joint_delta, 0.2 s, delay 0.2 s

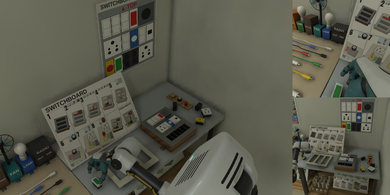R joints 14 16 99 28 -68 25, 539 -254 59, 10 44 -89, 97 -23 0, 35, tips 15 12 124, 15 82 126, 6 44 74, -10 40 66, -21 39 60. Torso joints 368. Base. Camera -24 244 1051, 42 -66 -63, -84 -54 0

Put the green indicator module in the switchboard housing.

R490497491500517493499t501500501i500500500m500500500r500500500l500500500 B500500500
